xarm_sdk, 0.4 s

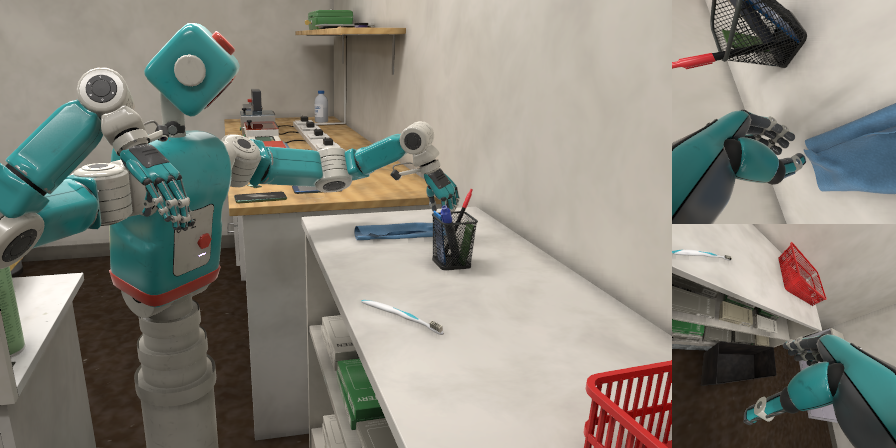R 289 -211 194, 0 0 -100, 100 0 0, 63, tips 10 -8 81, 14 69 82, 3 70 83, -8 70 80, -19 69 68. L 390 410 59, -15 39 -91, -91 30 28, 14, tips 10 -19 82, 14 -43 83, 3 -43 83, -8 -43 81, -18 -45 72. Camera 847 -656 409, -53 79 -32, 83 56 0
right.set_servo_cartesian([288.6, -211.0, 194.5, -179.8, -0.1, 89.9])
right.set_gripper_position(850)
right.move_thumb(9.8, -7.6, 81.3)
right.move_index(13.9, 69.4, 82.1)
right.move_middle(2.6, 69.9, 82.7)
right.move_ring(-8.3, 70.1, 80.3)
right.move_little(-18.6, 68.6, 67.6)
left.set_servo_cartesian([390.2, 410.3, 59.1, 162.7, 17.9, -113.6])
left.set_gripper_position(192)
left.move_thumb(10.0, -18.9, 81.9)
left.move_index(13.8, -43.1, 82.5)
left.move_middle(2.7, -43.1, 82.5)
left.move_ring(-8.4, -42.9, 80.5)
left.move_little(-18.1, -44.6, 71.9)

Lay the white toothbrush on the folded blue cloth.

right.set_servo_cartesian([288.7, -210.9, 194.4, -179.8, -0.1, 89.9])
left.set_servo_cartesian([384.3, 408.3, 69.5, 169.2, 13.4, -114.3])
left.set_gripper_position(200)
left.move_thumb(10.2, -18.2, 82.0)
left.move_index(14.3, -42.8, 82.9)
left.move_middle(2.7, -43.0, 82.5)
left.move_ring(-8.5, -42.8, 80.2)
left.move_little(-18.0, -44.5, 71.8)
